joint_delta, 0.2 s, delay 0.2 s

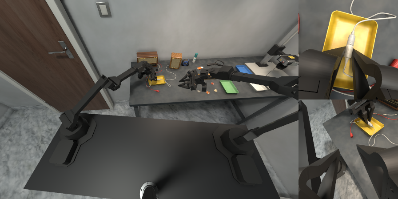R joints 30 1 119 57 37 93, 383 -164 172, 20 70 -68, 97 -24 3, 37. L joints 38 68 23 17 65 135, 559 3 29, 14 -46 -88, -98 -20 -5, 14. Camera -135 6 696, 58 5 -82, 8 -100 0

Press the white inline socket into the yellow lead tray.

R500500500500500500499 L500494539511463481490
